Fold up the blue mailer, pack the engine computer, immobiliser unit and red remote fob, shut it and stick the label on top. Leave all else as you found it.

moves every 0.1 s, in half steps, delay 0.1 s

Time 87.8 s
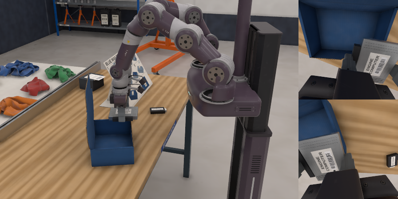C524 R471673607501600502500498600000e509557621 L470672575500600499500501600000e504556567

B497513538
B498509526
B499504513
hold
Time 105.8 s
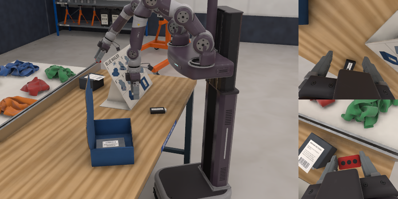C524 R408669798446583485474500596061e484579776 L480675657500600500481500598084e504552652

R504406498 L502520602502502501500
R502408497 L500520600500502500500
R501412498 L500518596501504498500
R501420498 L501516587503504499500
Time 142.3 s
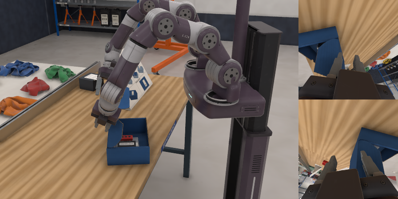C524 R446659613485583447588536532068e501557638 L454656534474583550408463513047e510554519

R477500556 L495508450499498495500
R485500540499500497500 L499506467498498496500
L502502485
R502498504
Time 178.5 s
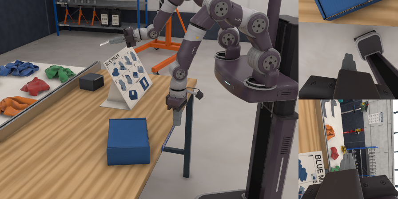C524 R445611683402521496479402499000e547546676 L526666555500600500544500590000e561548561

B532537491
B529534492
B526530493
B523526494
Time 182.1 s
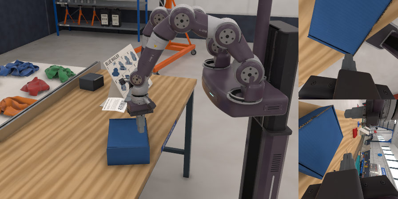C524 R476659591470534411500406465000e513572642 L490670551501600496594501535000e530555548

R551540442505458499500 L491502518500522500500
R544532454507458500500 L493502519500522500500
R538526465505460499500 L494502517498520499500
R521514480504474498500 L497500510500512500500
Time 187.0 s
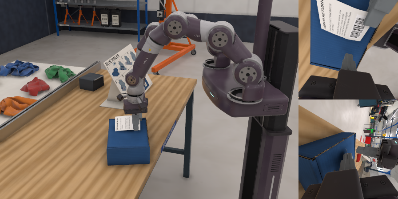C524 R487677589506539408519409463000e507589641 L483675567499600499598501519000e525564556

R504494486 L453488511516486505500
R504494481 L462492512515486507500
R504494481 L463494515515486507500
R502496480 L463496515516486505500
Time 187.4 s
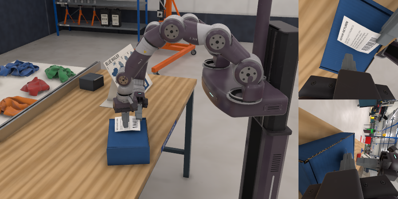C524 R487677587506539408519409463000e507588639 L473673569496599509596502529000e523566554

R502500473 L459498517516486505500
R503506469 L457502521513488506500
R504510474 L467508520510492503500
R504510481 L482510515
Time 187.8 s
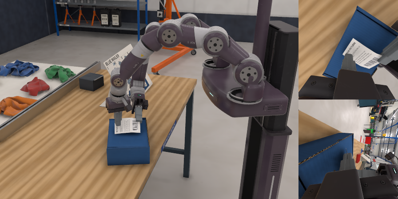C524 R488677581506539408519409463000e507588635 L464673573491598519592501538000e520571553

L493506508
hold
L503498499499500502500
hold
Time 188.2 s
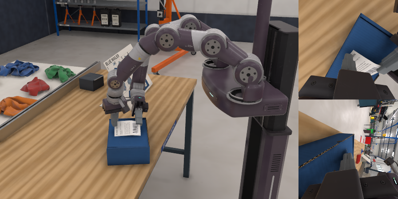C524 R488678579506539408519409463000e507590633 L461675576491597521592500540000e518574553

hold
L501514498
L501530498
L503534499
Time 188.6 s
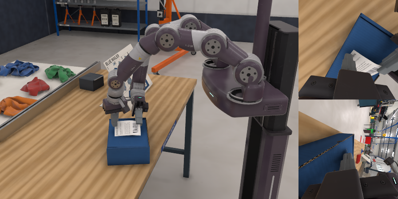C524 R488678579506539408519409463000e507590633 L461676576490597520592501540000e518574554

R503498499500500500512 L503526499
R503498499 L503522499
L503516499
L503512499
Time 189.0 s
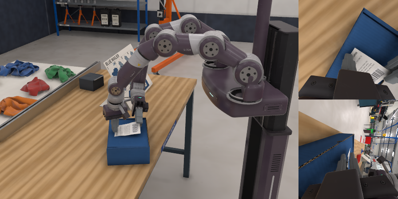C524 R488678579506539408519409463012e507590633 L461682575490597520592501540000e517579554

L503510499
L503512499
hold
hold
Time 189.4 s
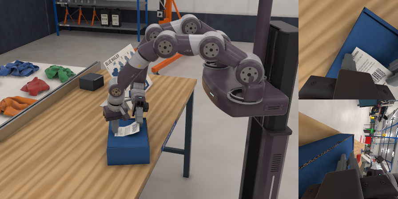C524 R488678579506539408519409463012e507590633 L461683575490597520592502540000e517580554

hold
hold
R499500497
hold
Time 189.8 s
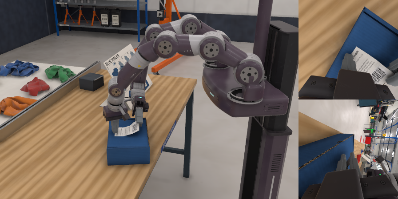C524 R488678579506539408519409463012e506590633 L461683575490597520592501540000e516580554

hold
R498498499
hold
hold
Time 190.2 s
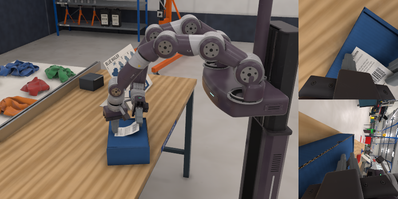C524 R488679579506539408519409463012e506590633 L461683575490597520592501540000e516580554

hold
R512498503
R524496507
R537496513498510499500
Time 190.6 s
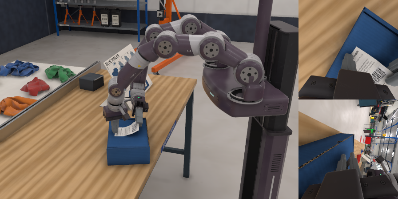C524 R489678579506539408519409463012e507590633 L461683575490597520592501540000e516580554

R545496515497518498500
R542500512498522496500
R533502508498524496500
R527502505495524497500
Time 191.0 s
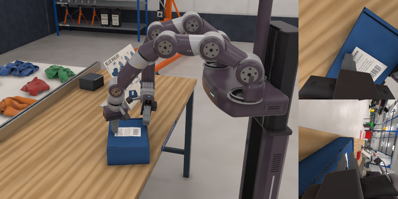C524 R497678582496537407514408462012e509588636 L461683575490597520592501540000e516580554

R523502505495524497500e502508504 Le497510501
R521506501496526495500
R517510499496528495500
R515510498495530497500
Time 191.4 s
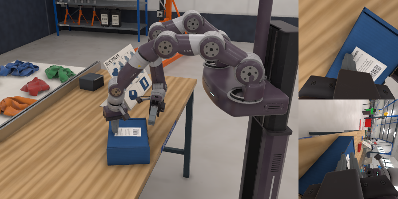C524 R502679583480535408504407464012e510589636 L461683576490597520592501540000e516580554

R514510497495532497500
R509516494496534495500
R502522489494534494500
R498524487494536494500
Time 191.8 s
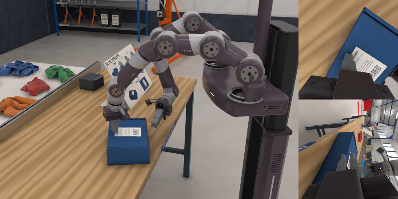C524 R504681582460533414494406467012e512595632 L461683576490597520592501540000e516580554

R496524484494538494500
R490530470495538497500
R485534456495534497500
R484524465497522498500
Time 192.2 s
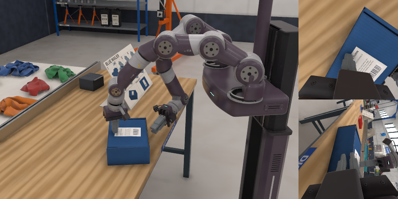C524 R503687578441531426482405475012e516604615 L461683576490598520592501540000e516580554

R484510483
R489502498
R495500501500502500500
hold
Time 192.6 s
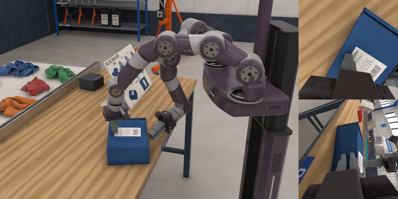C524 R501691574434531431479405478012e520607605 L461683575490597520592502540000e516581554

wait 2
L504510498
L505508499
L512508500
L521508501
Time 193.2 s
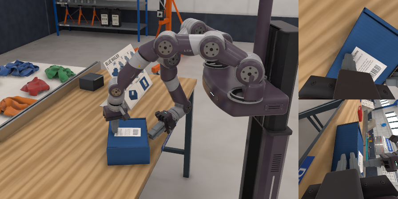C524 R500691574434531432479405478012e520607604 L461683575490597520592502540000e516580554

L534508502
L544508501
L550508502
L552508503
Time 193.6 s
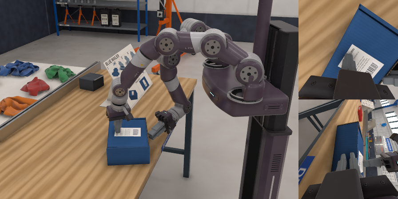C524 R500691574434531432479405478012e520607604 L465683576489597520592502540000e518577554

L556508504
L556508504
L552508503
L547506503
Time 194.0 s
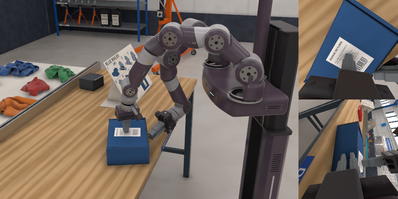C524 R500691574434531432478405478012e520607604 L474683576489597520592503540000e522572555

L547506503
L542506504
L536506503
L527506502
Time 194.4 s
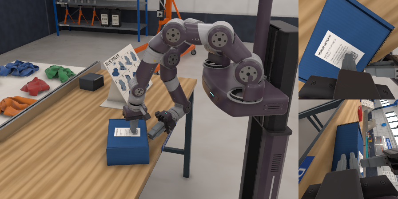C524 R500691574434531432479405478012e520607604 L482684577489597520592502540000e525569556

L516508500
L510508499
hold
hold
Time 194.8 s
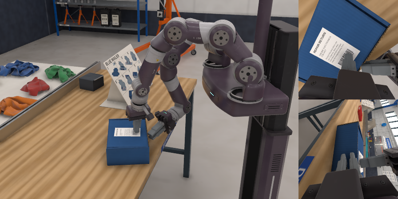C524 R500691574434531432478405478012e520607604 L485684577489597520592502540000e526568556

hold
R512492507 L509482496
R525484517 L509458489
R527474533 L506434471
R519466542 L514432450
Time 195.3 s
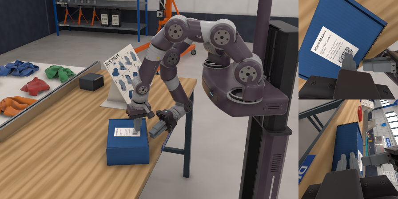C524 R502690576434531432478405478012e520606605 L485680576490597520592501540000e527565555

R511460551 L517436433
R505456554500498500540 L519442423500500500540
R500456554500498500540 L518448420500500500540
R500460549497500501540 L518450424498500499540
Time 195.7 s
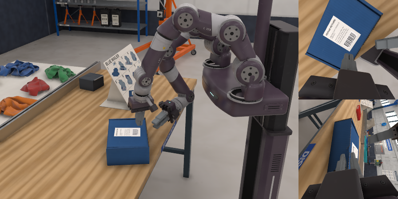C524 R505681586434531432478405477030e516600620 L489667563490597521592501540016e534554546

R501464545 L516456435499500497530
R501468538 L512466449
R500480523 L509482470
hold
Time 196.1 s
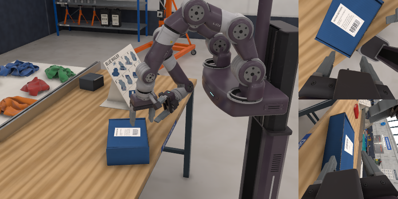C524 R504674596433531432478405478070e516593637 L492658549490597521592501540070e539547538

L501498498
hold
hold
L503498499
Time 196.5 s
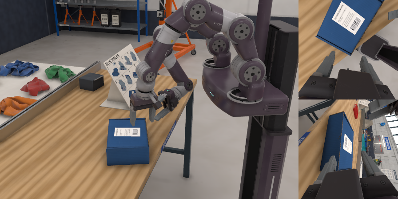C524 R504673597434531432478405478070e516592639 L492657548490597520592501540070e540547538

hold
R504500500
hold
hold
hold
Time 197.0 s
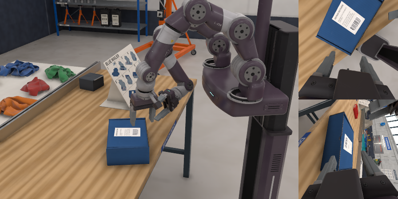C524 R505673597434531432478405478070e516593639 L492657548490597520592501540070e540546538

hold
hold
hold
hold
